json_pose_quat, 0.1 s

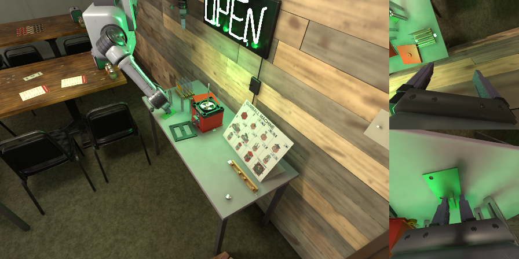R 257 7 751, 30 30 -91, -70 72 0, 26. L 395 506 1212, 0 0 -100, 0 100 0, 94. Base. Camera 398 -1336 1854, 3 72 -70, 100 -5 0
{"right": {"position": [0.257, 0.007, 0.751], "rotation": [0.199, -0.368, 0.905, 0.082], "gripper": 0.026}, "left": {"position": [0.395, 0.506, 1.212], "rotation": [0.000, 0.000, 1.000, 0.000], "gripper": 0.094}, "base": [0.000, 0.000, 0.000]}

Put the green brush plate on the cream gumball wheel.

{"right": {"position": [0.256, 0.006, 0.751], "gripper": 0.000}}
